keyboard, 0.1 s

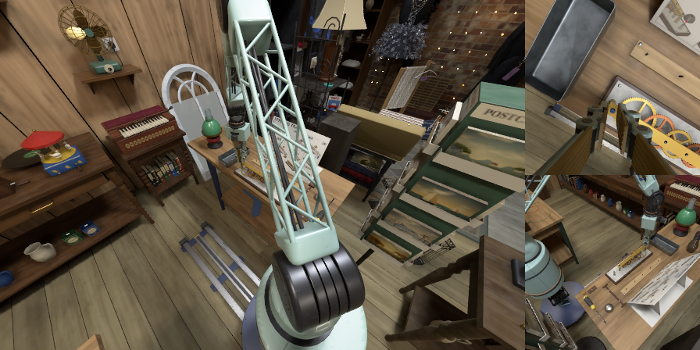R -136 711 866, 0 100 0, 95 0 -32, 16. Base. Camera 1598, 0 70 71, 100 0 0

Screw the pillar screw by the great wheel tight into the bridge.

> q9
